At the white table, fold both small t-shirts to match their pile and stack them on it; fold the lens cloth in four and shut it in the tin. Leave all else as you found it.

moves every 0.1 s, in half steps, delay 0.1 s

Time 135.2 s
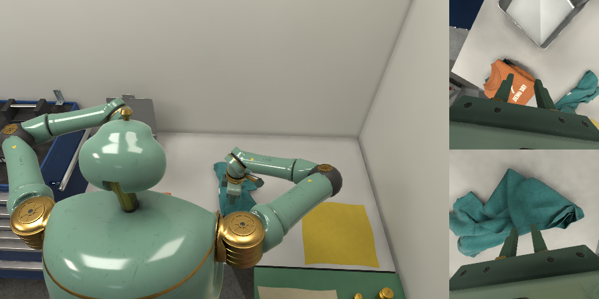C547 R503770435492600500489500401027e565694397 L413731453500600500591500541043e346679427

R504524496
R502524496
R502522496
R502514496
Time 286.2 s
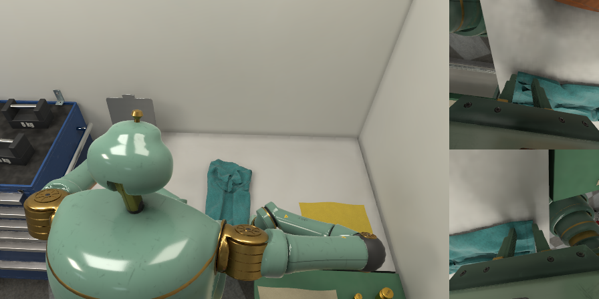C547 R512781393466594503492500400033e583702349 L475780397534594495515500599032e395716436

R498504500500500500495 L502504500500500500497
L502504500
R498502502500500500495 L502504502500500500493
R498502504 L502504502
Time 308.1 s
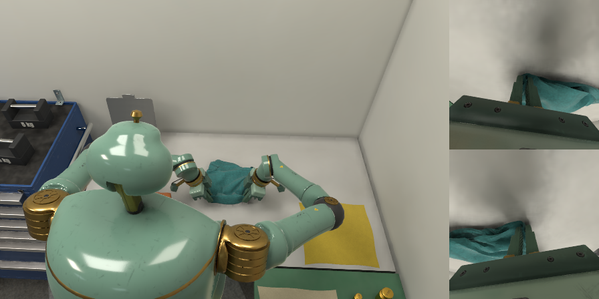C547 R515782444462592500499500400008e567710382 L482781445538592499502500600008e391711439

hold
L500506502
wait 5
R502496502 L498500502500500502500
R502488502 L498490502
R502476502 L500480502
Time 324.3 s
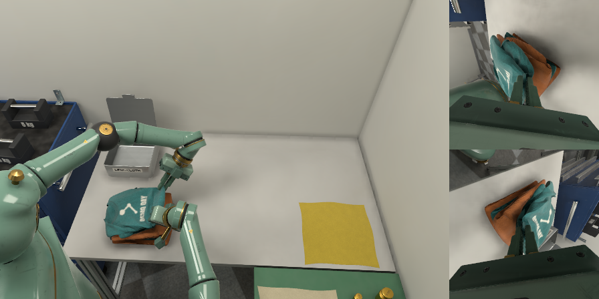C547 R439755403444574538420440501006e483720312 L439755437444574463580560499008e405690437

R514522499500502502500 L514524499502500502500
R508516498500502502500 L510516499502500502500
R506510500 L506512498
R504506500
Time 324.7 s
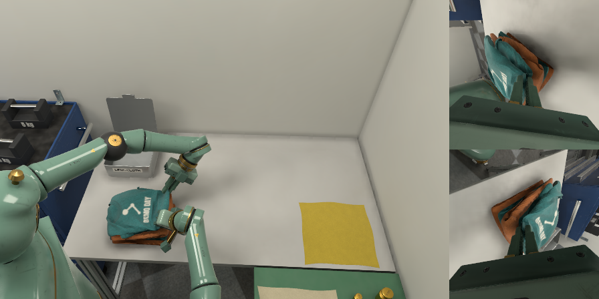C547 R441759403443573538421438501006e483721311 L442759437443573463579562499008e410694432

hold
hold
hold
R500498500
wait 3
R506498498500498498500 L506500500500500498500
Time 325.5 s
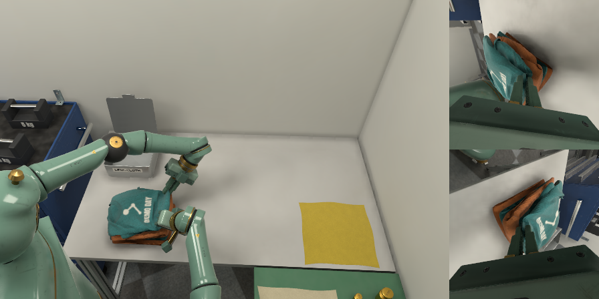C547 R442760404443573538421438501006e483722311 L442759437443573463579562499008e410694432

R512500499 L512502501
R514502499500500496500 L512504499498500496500
R512504499500500496508 L510506499500500496507
L504504500500500496500
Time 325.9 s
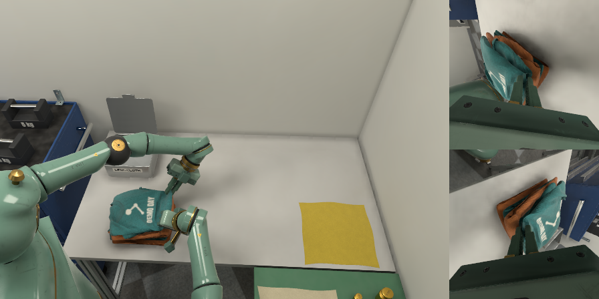C547 R444760403445575538420441500006e483720311 L445760437445575463580559499010e412696430

hold
hold
hold
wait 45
R500500500500500498514 L500498500500500500514
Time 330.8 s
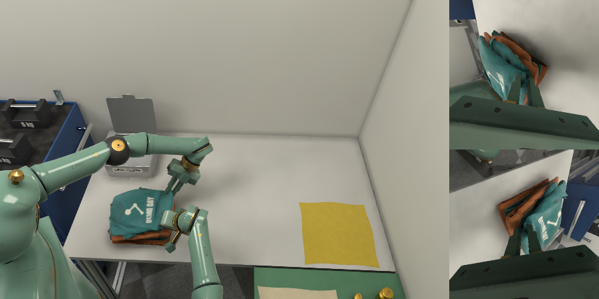C547 R445760403445575538420441500014e483720311 L445760437445575463581559499015e412696430

hold
hold
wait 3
R500498498
R504494496500500498500 L504496502500500498500
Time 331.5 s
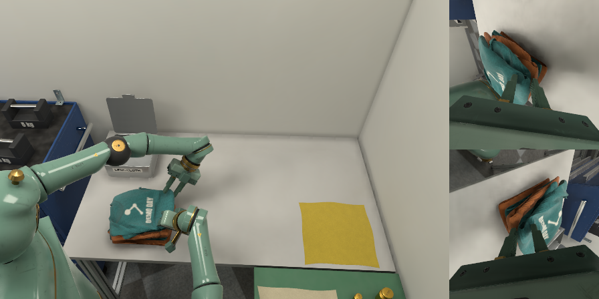C547 R445760403446575538419441500028e483720311 L445760437445575463581559499029e412696430

R510488493500500494500 L512490507500500494500
R517480487501500488500 L519478509501500488500
R521472485501500482500 L523470511501500482500
R521466485499500480500 L521466513499500480500
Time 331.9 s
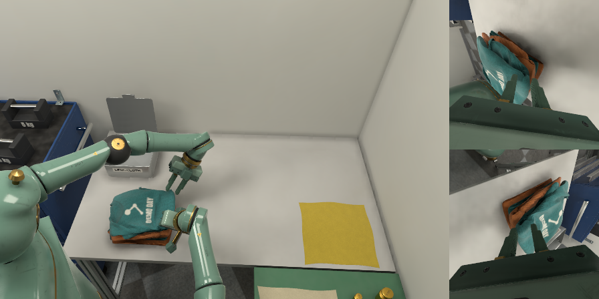C547 R448756401452579538414448500028e487717309 L449756439452579463586552499029e412693431

R519464487499500480500 L521464511499500478500
R517464489499500478500 L517462511499500478500
R513462489499498478500 L513460511499500478500
R509462486495498476500 L509460513501500476500
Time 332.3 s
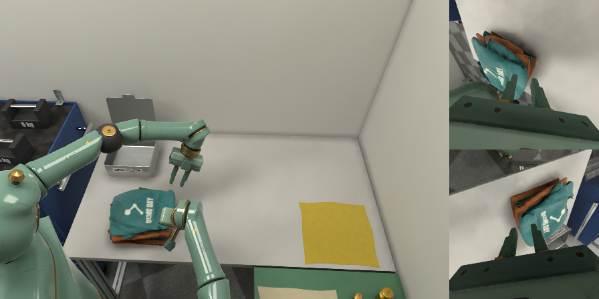C547 R452748399465586538407463500028e491708309 L452748441465586463593537499029e405686438

R507460486493500476500 L507460512506500474503
R505462486493498476500 L505460512508502474500
R505462486493498478500 L505460512507502476500
R503470488493498482500 L505468510505500482500
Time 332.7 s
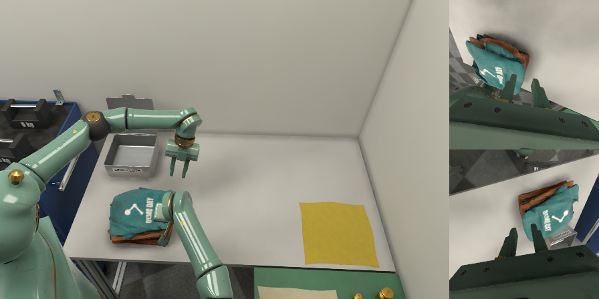C547 R454740396481592534402480501028e493697311 L454740444481593468598520499032e395681445

R500480492495498488500 L504478506503500488500
R502490496496500494500 L502488502502500492500
R502496498498500498500
hold
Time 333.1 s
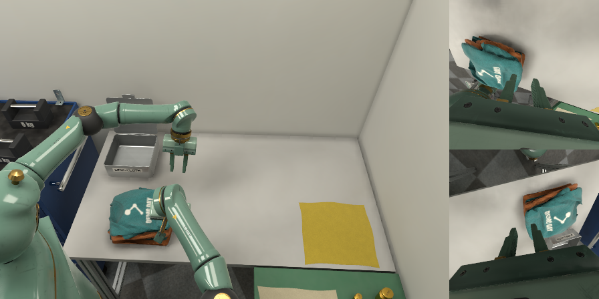C547 R454737395487594531401486501028e493692313 L454737445487594469599514499032e391679447

hold
hold
R490498503502500498503 L490500495498500500500
R482500507504500496504 L483500491496500498500
R471500510506500494500 L471500486492500494500
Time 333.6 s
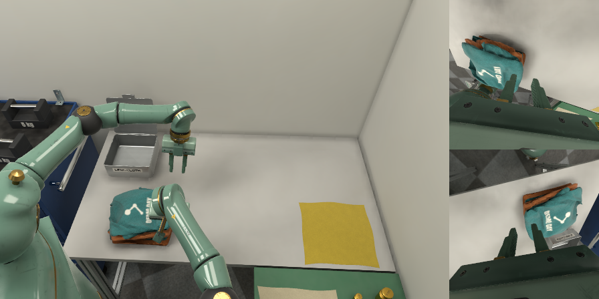C547 R452737396488594532401487500032e492692314 L453737444487594468599513499032e389680448

R463502514508500492500 L463500480490500491503
R457504517511502491500 L457502477490500491500
R453506519511502489500 L453504475488498491500
R451508521511500491500 L452508473488498491500
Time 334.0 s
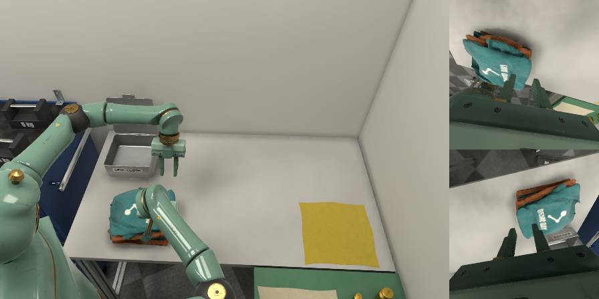C547 R443738400494592539400494501032e489693320 L444738439494592461600506499035e376682453

R453510521511500491503 L451508475488500491500
R453514519510502493500e474516531 L451512475488500493500
R455516519510502495500 L453516475490500495500
R455522519508500496500 L455520477490500497500
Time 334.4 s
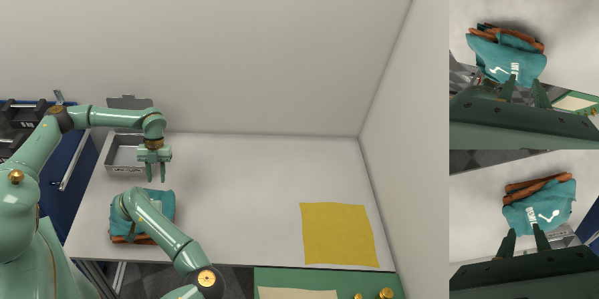C547 R433741404500589546400499501035e483695327 L434741434499589455600501499035e362686455

R457526517508500498500e474510527 L457524479492500500500
R461532516506500498500e477504523 L459532482494500500500
R465536514506500500500e479500521 L463538484494500500500
R471540512506500500500e483502517 L471540486
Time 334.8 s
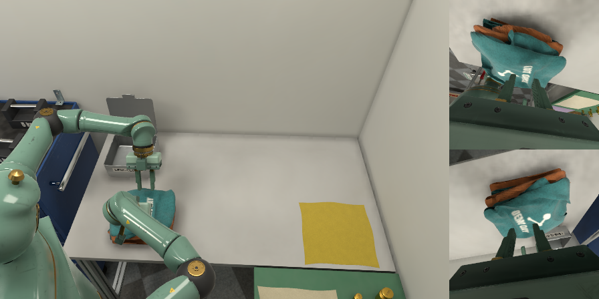C547 R425748408501587550400500501035e478697332 L425748430499587450600500499035e354689455

R479538509e485512511 L477538491496500502500
R488530505e488516505 L484530493
R492520502e492514502 L490520495
R496510500e498508500 L494510498
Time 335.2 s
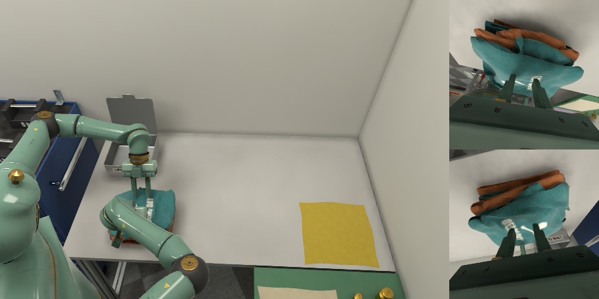C547 R422755410501586551400500501035e475699334 L421755429499586448600501499035e352691454

Re500502500
hold
hold
R498500498
R498504500 L500504498500500498500
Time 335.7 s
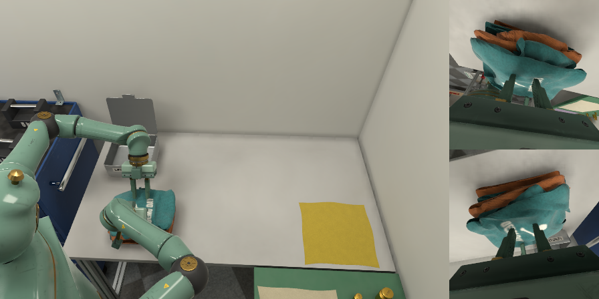C547 R421756410501586551400500501035e475699334 L421756429499586448600501499035e352692454

R498508500 L502508498
R498510500502500500500 L500510500
R498510498 L500510500
R498510498 L500510498
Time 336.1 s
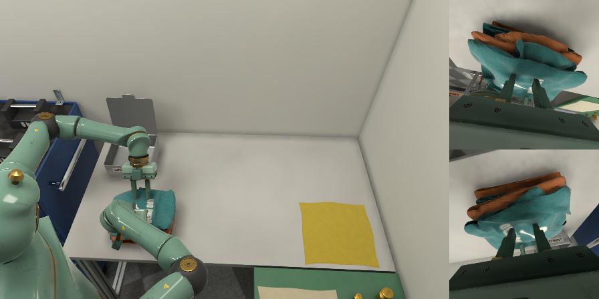C547 R421758410501586552400500501035e474701334 L421758429499586448600500499035e352693454

R500510500 L500510498
R500512500 L500512500
R500512498 L500512500
R498510498 L498510498
